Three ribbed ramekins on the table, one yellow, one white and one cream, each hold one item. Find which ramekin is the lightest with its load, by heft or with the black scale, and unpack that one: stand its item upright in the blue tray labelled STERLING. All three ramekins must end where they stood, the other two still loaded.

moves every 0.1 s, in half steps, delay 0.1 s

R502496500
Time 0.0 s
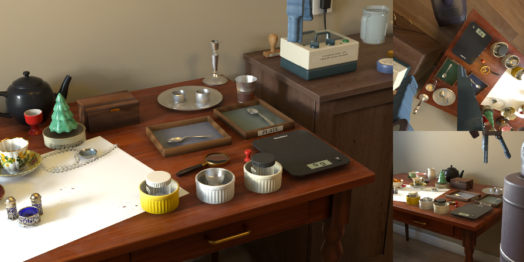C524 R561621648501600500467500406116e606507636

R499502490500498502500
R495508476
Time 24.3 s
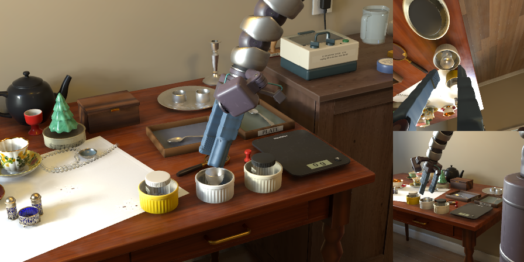C524 R508668571469593480528489405056e576554594

hold
R504510504
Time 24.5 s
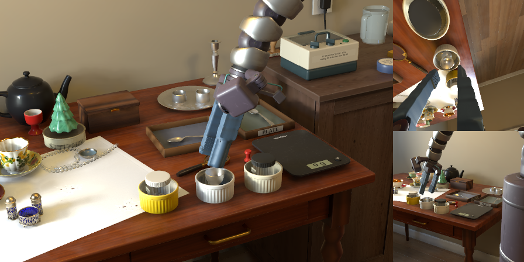C524 R508668571470593480527489405056e576554594

R504524506
R502532506
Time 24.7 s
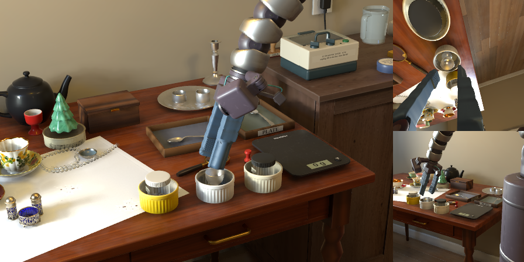C524 R508670571470593480528489405056e575555594

R500532506500500500493
R500524506
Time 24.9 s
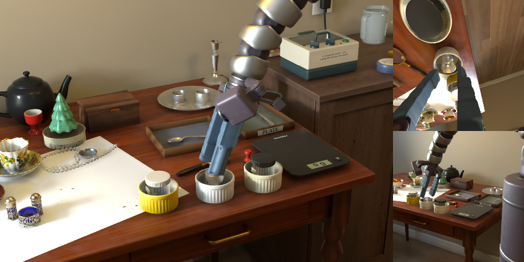C524 R508674572470593480528489405056e575558595

R502512508
hold
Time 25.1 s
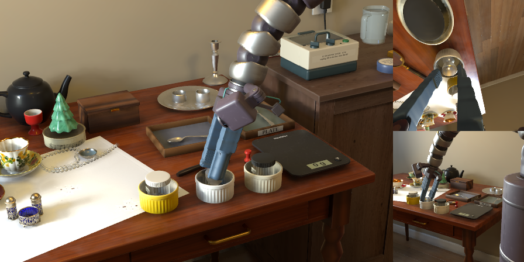C524 R508676572470593480528489405049e574561595

hold
R502496500
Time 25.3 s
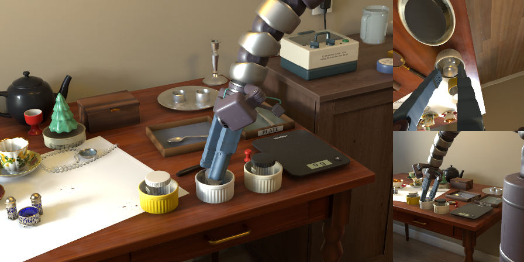C524 R508676573470593480528489405049e574561596

hold
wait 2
R502496502500500500479
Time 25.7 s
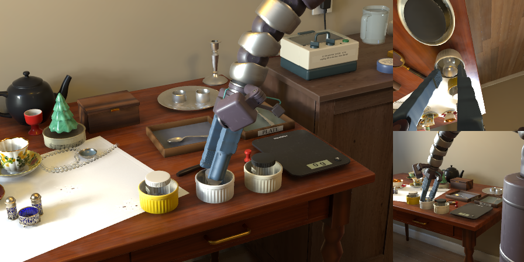C524 R508677573470593480528489405049e574561595

hold
hold
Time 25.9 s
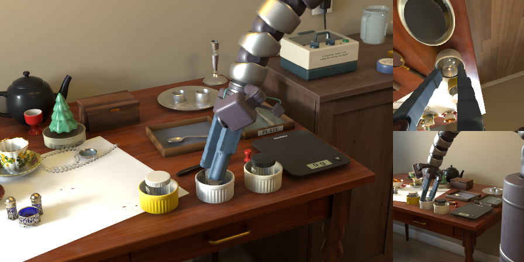C524 R508677573470593480528489405044e574561595

hold
hold
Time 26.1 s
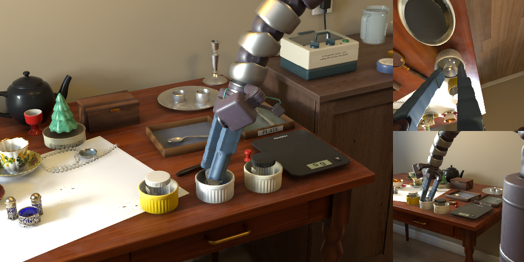C524 R508677573470593480528489405042e574561595

hold
R502476500
R502454502
R502432506
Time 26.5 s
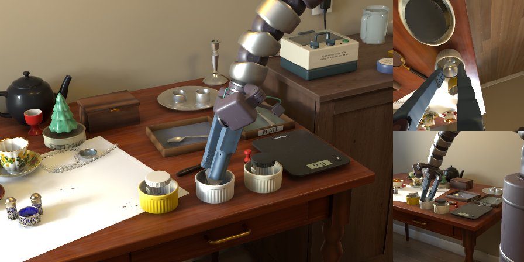C524 R508675573470593480528489405042e574560595

R501426514
R496436540
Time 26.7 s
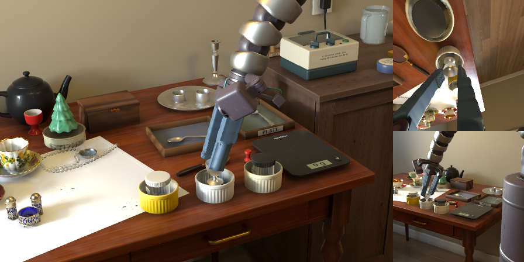C524 R508669573470593481528489404042e575555596

R492460571498502500500
R491486595498506500500
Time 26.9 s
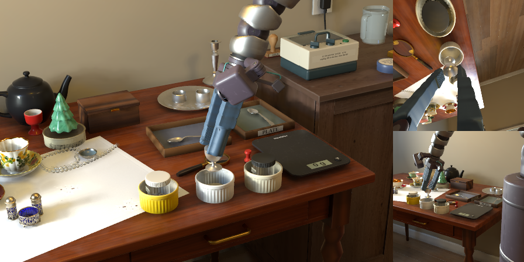C524 R507661577469593481527489404042e576549598

R490502605500508500500
R486506609502510500500
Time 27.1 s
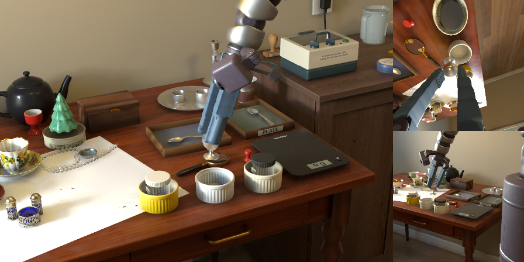C524 R506660587469593480526488404042e576548606

R484506613502512500500
R486506611502512500500e493526558
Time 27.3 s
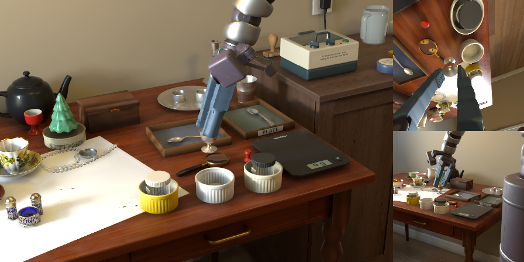C524 R504661599469593481522488403042e575550614

R488508613502512500500e499530556
R488506613502514502500
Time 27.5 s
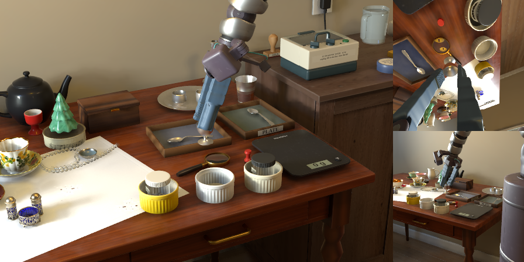C524 R502662610469593482518488402042e574553621

R486506611502514502500
R488510611502512500500
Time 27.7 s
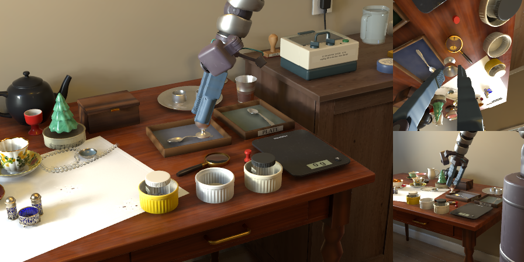C524 R500663623468593484513488402042e574556628

R486506611502512502500
R488510607500510502500
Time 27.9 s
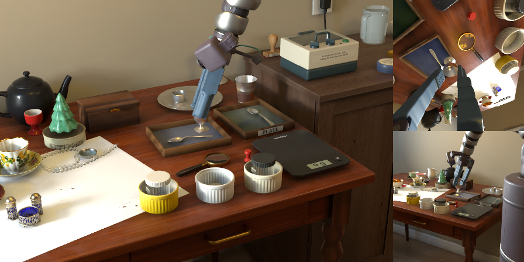C524 R499665635468593486509488401042e574560634

R490518599500508502500
R490528573
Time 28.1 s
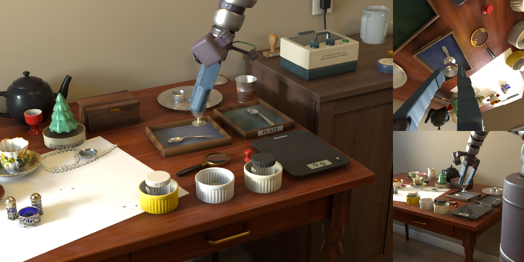C524 R497666646467594487505488401042e573565640

R494542542
R501542516502502502500
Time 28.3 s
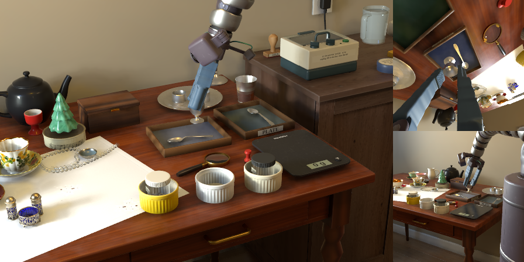C524 R496669655467593487504488401042e573572645

R502528504
R502512498
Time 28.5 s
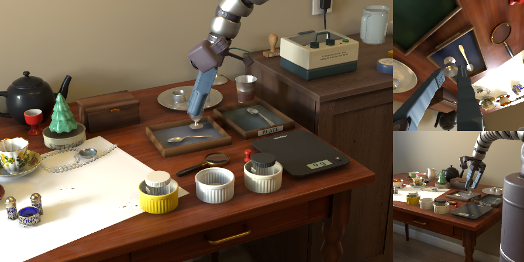C524 R495675658466593488503488401042e573578646

R500502500500500500517
hold
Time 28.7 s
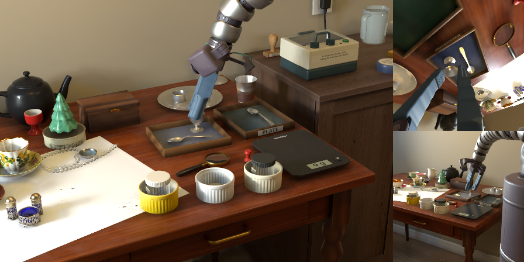C524 R496677657466593488503489401042e573579646

hold
hold
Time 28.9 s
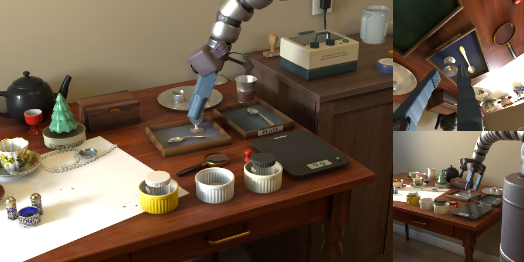C524 R495677658466593488503488401059e573580646

hold
hold
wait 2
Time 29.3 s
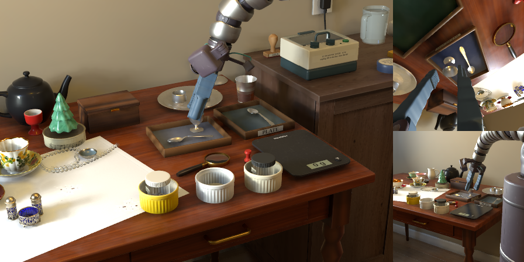C524 R495677657466593488503488401059e573580646

R502498498
hold
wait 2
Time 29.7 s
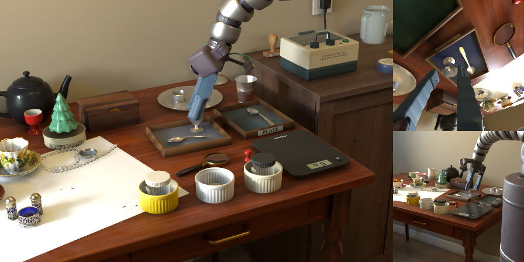C524 R495677657466593488503488401059e573580646

R502480496500500500540
R504458492500500500540
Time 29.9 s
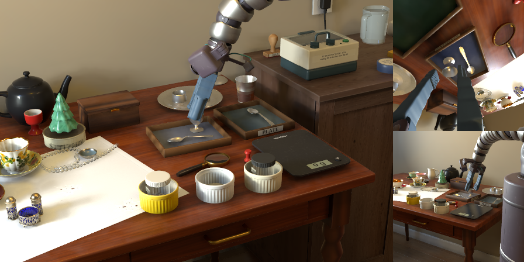C524 R495677657466593488503488401059e573580646

R513432489500500502540
R526414495500500500537e518416493
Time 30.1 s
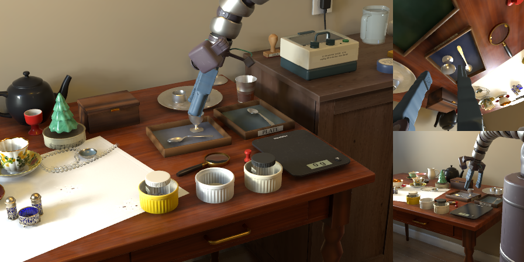C524 R496672656466593488503488401089e573575646

R550412493500500498500e533414484
R563422486e547420479
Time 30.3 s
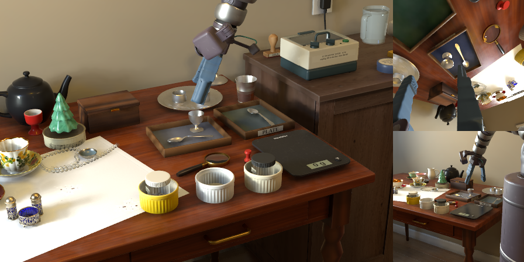C524 R499662655465593488503488401116e575565645

R557440485e542432492
R540458492
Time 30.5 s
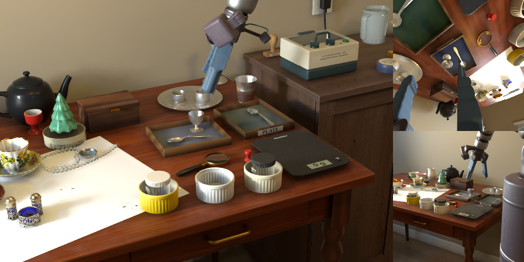C524 R506654653464593488503488401116e581554643

R522478499
hold
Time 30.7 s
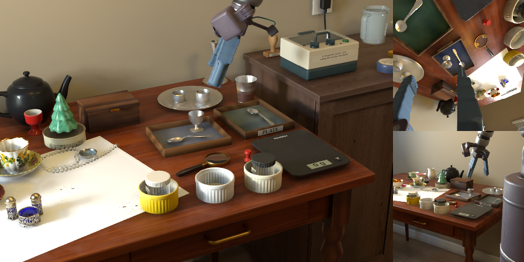C524 R510651652465593488503488401116e585548644

R504498502
hold
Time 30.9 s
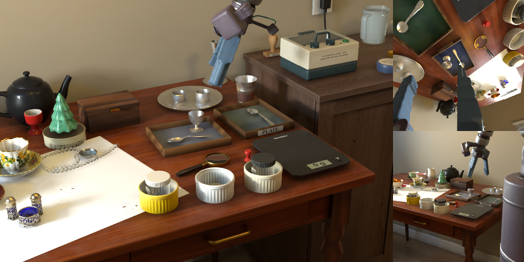C524 R510651652466593488503489401116e585547644

R502496500
hold
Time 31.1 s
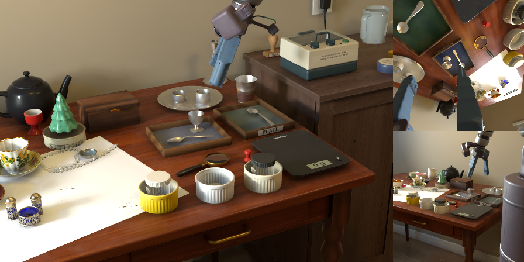C524 R510651652466593488503489401116e585547644

R502496500
hold
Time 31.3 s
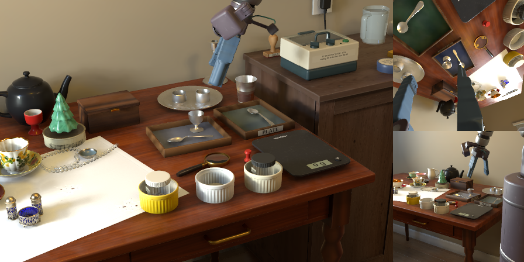C524 R510651652466593488503489401116e585547644

hold
hold
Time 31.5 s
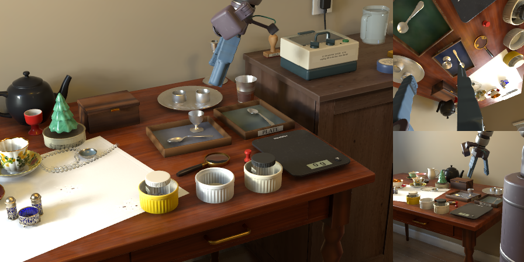C524 R510651652466593488503488401116e585547644

hold
hold
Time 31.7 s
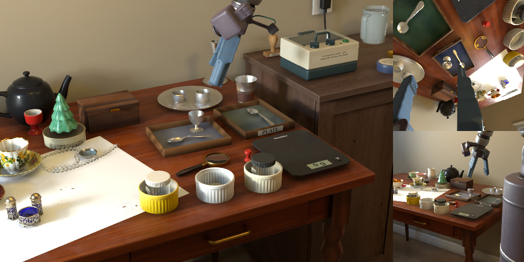C524 R510651652466593488503488401116e585547644

hold
hold
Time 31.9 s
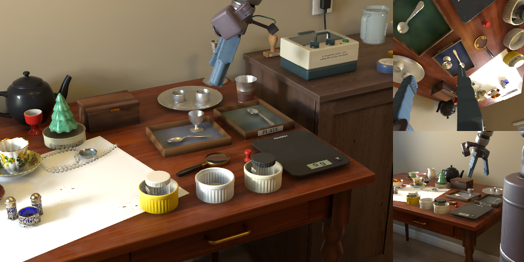C524 R510651652466593488503488401116e585547644

done
